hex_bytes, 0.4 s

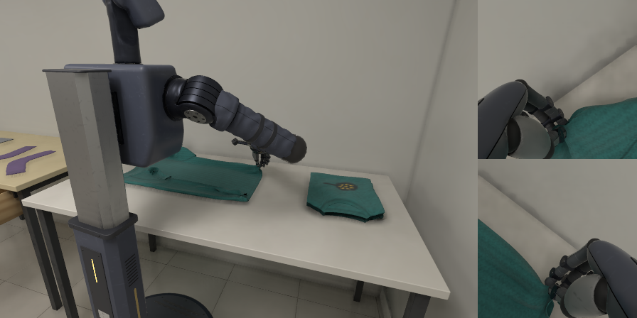R 103 483 1252, 6 98 21, 29 -22 93, 0, tips 16 48 121, 24 57 126, 3 53 125, -12 48 122, -28 50 110. L -347 462 1477, 5 99 14, -30 15 -94, 0, tips 15 -46 121, 22 -58 126, 4 -54 124, -13 -50 122, -27 -52 109. Base. Camera 539, 0 34 94, 100 -1 0

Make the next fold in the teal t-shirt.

8147697797607FF7FEFFF8008008008008008008008008008008008008008008008049256C38AE805800FFF8008008007FC80D7F88008008008008008007FF80C800800800800
